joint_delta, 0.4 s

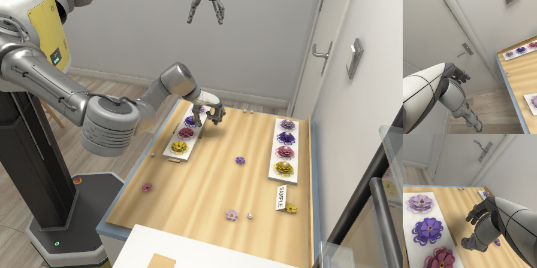R joints 63 55 -83 119 32 -63 79, 625 -134 81, 0 0 -100, 97 25 0, 43, tips 14 21 134, 26 79 135, 7 81 135, -11 44 71. L joints 74 62 -53 123 63 -91 73, 643 190 336, 0 0 -100, -100 0 0, 104, tips 9 10 133, 25 -112 135, 6 -113 135, -11 -113 131. Torso joints 739. Base. Camera 524 -952 702, 8 77 -64, 100 -9 1

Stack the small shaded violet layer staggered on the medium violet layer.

R507562502399577628391499t500501500i500500500m500499500r500500500 B500500500
